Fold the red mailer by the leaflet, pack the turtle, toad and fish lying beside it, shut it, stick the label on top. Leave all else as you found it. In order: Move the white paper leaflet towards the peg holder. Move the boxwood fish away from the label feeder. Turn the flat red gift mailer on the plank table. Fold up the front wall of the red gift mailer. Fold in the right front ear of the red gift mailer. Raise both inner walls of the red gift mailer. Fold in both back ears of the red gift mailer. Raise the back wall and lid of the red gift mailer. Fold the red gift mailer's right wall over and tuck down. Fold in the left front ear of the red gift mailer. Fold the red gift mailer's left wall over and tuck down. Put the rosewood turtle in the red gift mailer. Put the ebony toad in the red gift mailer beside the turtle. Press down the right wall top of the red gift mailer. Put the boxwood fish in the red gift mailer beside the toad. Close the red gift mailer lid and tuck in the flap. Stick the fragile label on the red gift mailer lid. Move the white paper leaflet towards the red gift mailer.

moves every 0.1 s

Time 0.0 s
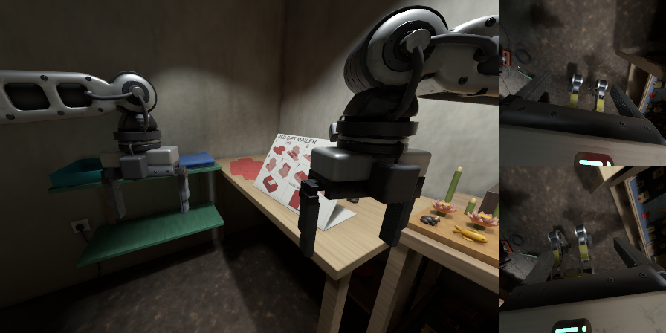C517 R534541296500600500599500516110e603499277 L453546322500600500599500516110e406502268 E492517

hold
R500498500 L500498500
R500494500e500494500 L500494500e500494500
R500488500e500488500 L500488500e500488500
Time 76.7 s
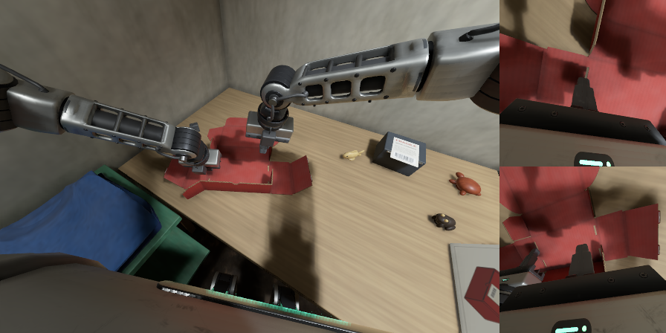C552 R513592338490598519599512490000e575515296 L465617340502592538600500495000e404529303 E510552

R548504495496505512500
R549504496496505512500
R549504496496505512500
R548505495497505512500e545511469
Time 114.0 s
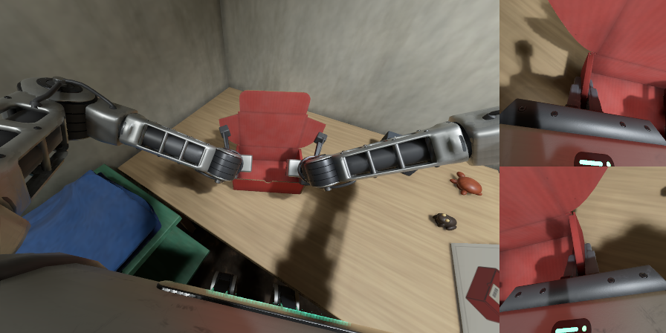C552 R542613339504577564600500493009e595527289 L490611343504574567600500494008e422540312 E510552

L500513501
L500517501500499500500
L500521501
L500522500
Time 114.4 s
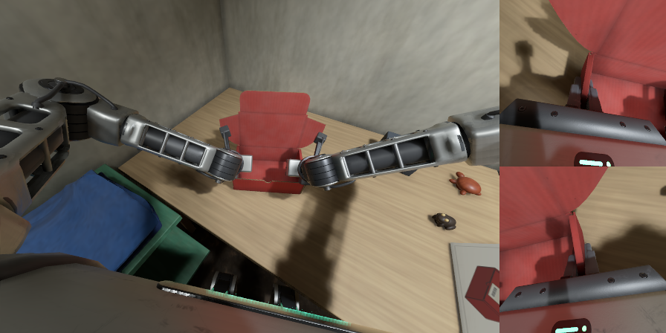C552 R542613339504577564600500493009e595528289 L490611344504574568600500494008e422541312 E510552

hold
hold
L500523500498499500509
L500525500
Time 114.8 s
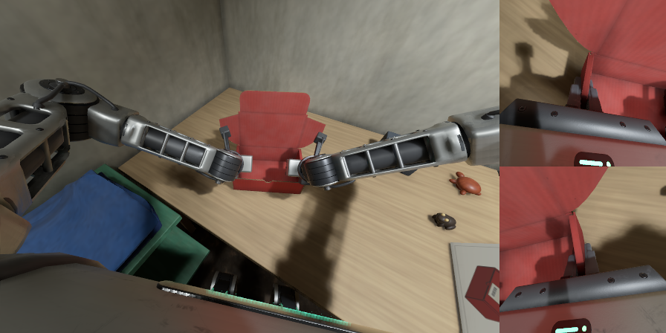C552 R542613339504577564600500493009e595527289 L490611344504573568600500494009e422541312 E510552

L500525501
L500520502501500500509
hold
L500519503
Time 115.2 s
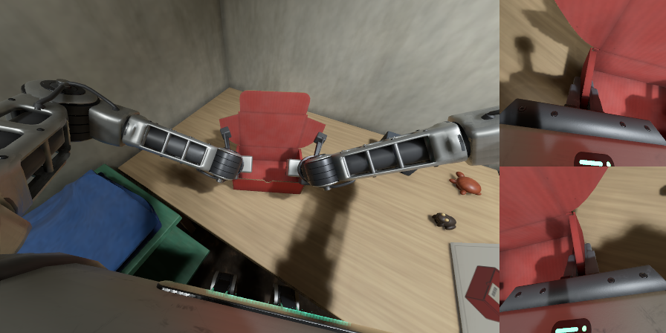C552 R542613339504577564600500493009e595527289 L490613343504576564600499494010e422541312 E510552

hold
hold
L500519503
hold
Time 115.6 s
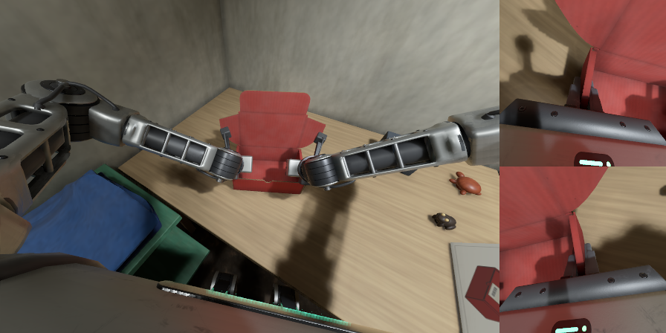C552 R542613339504577564600500493009e595527289 L490613343504577564600499494010e422541312 E510552

hold
hold
hold
L499519503
hold
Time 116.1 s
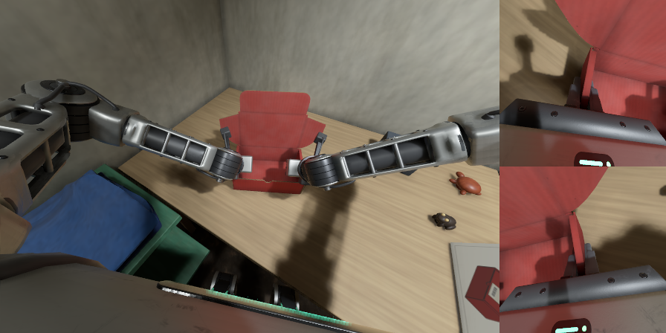C552 R542613339504577564600500493009e595527289 L490613343504577564600499494010e422541312 E510552

hold
R502502501504500499526 L499508503504500501525e505503501
R502497501 L499498503
R502494501 L500495503
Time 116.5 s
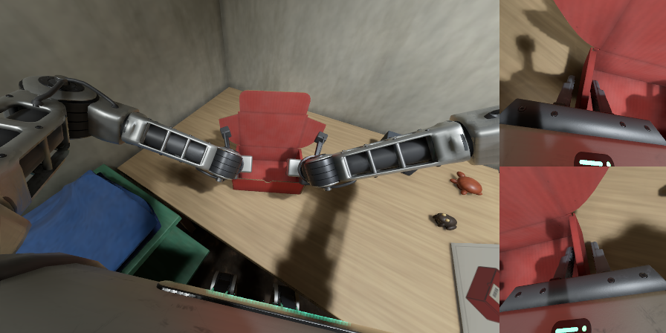C552 R542612338505576564600500492035e595527288 L489613343503577564600501494035e422539312 E510552

R501493500 L501492502504500499500
R498483499500499500500 L500482498500500499500
R497472497496499500500 L499470496496500500500
R499462493492500501500 L496462492493501500500
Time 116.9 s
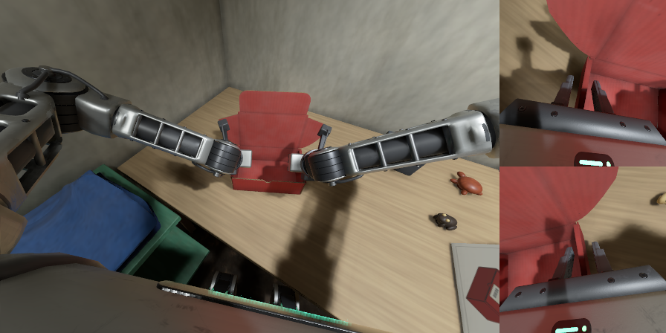C552 R542604338505577564600500493035e597521287 L489605342503577563600500494035e420535311 E510552

R503458488489500501500 L493458488490501501500
R509464482486500501500 L486464483486501501500
R515474477484500501500 L480473480484500501500
R515482479485500501500e513478481 L481481481485500501500
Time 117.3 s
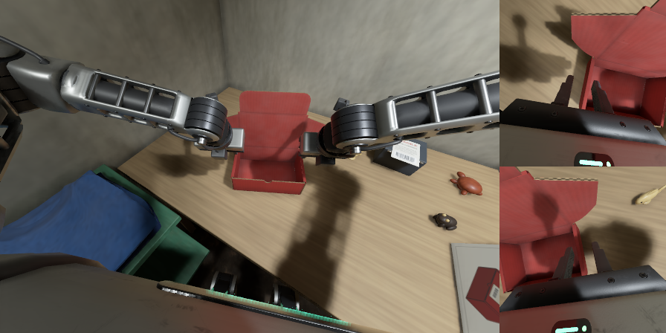C552 R545590332504587550600500493035e602506280 L485591336504587550600500493035e411524308 E510552

R512487483488500501500e508485486 L486487485488501501500
R507494491493500501500 L492494492493500501500
R502499497
L500501500
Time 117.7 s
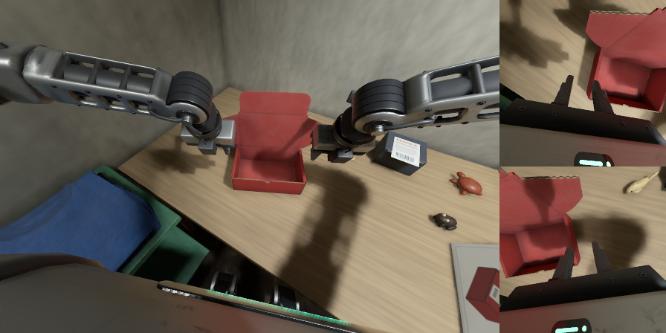C552 R549585326502593537600500493035e605502275 L479586331503593537600500493035e407521305 E510552

hold
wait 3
L499501500
L498501500
hold
